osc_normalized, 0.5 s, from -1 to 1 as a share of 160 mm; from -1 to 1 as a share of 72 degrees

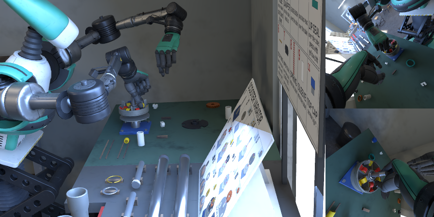R 450 101 93, 30 0 -96, 1 100 0, 2, tips 15 34 124, 16 57 126, 6 45 63, -10 42 56, -22 42 51. L 529 215 173, 0 0 -100, 34 94 0, 7, tips 15 -31 124, 16 -63 125, 6 -43 74, -10 -41 66, -21 -39 60. Base. Camera 688 -1533 626, -10 94 -32, 99 8 -7

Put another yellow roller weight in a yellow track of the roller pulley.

[0.003, 0.002, -0.025, 0.000, 0.000, 0.000, 1.00, -0.006, -0.063, 0.022, -0.013, 0.055, 0.023, 0.000, 0.000, 0.000, 0.000, 0.000, 0.000, 0.000, 0.000, 0.000, 0.000, 0.000, 0.000, 0.000, 0.000, 0.000, 0.85, 0.000, 0.000, 0.000, 0.000, 0.000, 0.000, 0.000, 0.000, 0.000, 0.000, 0.000, 0.000, 0.000, 0.000, 0.000, 0.000, 0.000, 0.000]
